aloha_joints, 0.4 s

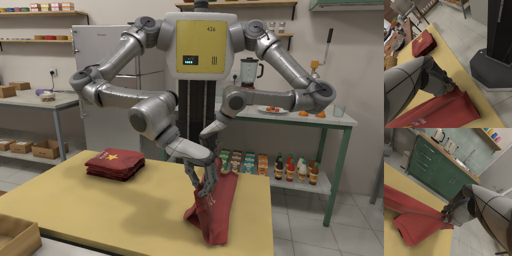R joints 50 35 -57 90 75 -45 -22, 673 -26 136, 6 16 -99, 31 94 17, 0, tips 17 40 136, 26 53 136, 6 56 137, -11 51 131. L joints 39 40 -73 131 55 -72 -17, 369 45 92, 7 20 -98, 30 93 21, 0, tips 18 -47 134, 26 -53 135, 7 -54 135, -11 -51 131. Torso joints 849. Base. Camera 1211 -83 472, -95 4 -31, 4 100 2
[0.686, 0.697, -1.282, 2.281, 0.952, -1.248, -0.293, 0.00, 0.018, -0.047, 0.134, 0.026, -0.053, 0.135, 0.007, -0.054, 0.135, -0.011, -0.051, 0.131, 0.869, 0.610, -0.996, 1.566, 1.317, -0.785, -0.375, 0.00, 0.017, 0.040, 0.136, 0.026, 0.053, 0.136, 0.006, 0.056, 0.137, -0.011, 0.051, 0.131, 0.849, 0.000, 0.000, 0.000]

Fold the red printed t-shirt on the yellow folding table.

[0.714, 0.703, -1.295, 2.293, 0.949, -1.307, -0.263, 0.00, 0.022, -0.078, 0.118, 0.020, -0.034, 0.126, 0.006, -0.045, 0.130, -0.011, -0.051, 0.131, 0.879, 0.566, -0.979, 1.546, 1.315, -0.757, -0.373, 0.00, 0.021, 0.078, 0.118, 0.019, 0.033, 0.126, 0.005, 0.044, 0.130, -0.011, 0.051, 0.131, 0.849, 0.000, 0.000, 0.000]
